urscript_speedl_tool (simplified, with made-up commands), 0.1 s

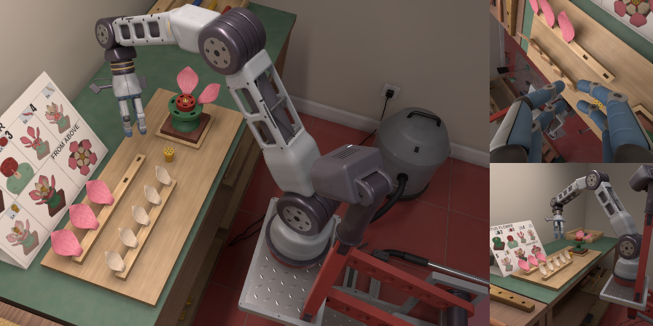R -204 958 863, 19 82 -53, -27 57 78, 17, tips 18 -17 146, 18 16 146, -18 16 146, -18 -16 147. Base. Camera 1147, 7 78 62, 100 -9 0

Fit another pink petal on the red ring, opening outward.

speedl(in_tool([0.274, -0.016, 0.069, -0.03, -0.82, -1.26]), a=5)
rq_move(220)
set_thumb([0.000, 0.000, 0.000])
set_index([0.000, 0.000, 0.000])
set_middle([0.000, 0.000, 0.000])
set_ring([0.000, 0.000, 0.000])
set_base([0.000, 0.000, 0.00])
